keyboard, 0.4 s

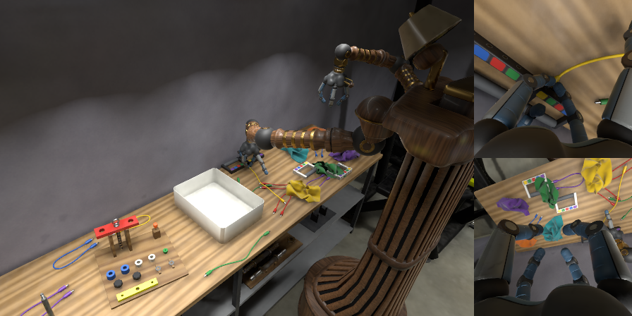R 573 686 1700, 2 100 8, -96 -1 28, 60, tips 0 -40 179, 40 0 179, 0 39 179, -39 0 179. L 137 1144 1695, 0 100 -1, 70 0 -72, 162, tips 0 147 155, 9 3 177, 0 -34 132, -11 4 176. Base. Camera 1170, 3 54 84, 100 -5 0

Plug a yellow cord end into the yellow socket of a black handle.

L> a2 f1 w1 x1
